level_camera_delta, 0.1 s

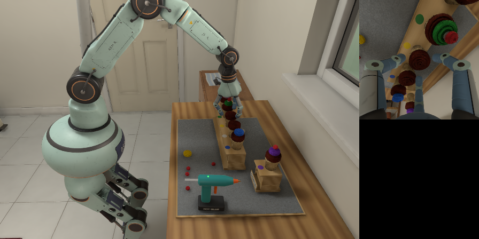R 209 559 890, 15 99 -2, 99 -15 0, 65, tips 0 -40 146, 35 20 146, -35 20 147. Base. Camera 1487, -2 56 83, 100 3 0

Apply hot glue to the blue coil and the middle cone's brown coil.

R487466473486487504502t500499500i501501500m499501500 B500500500
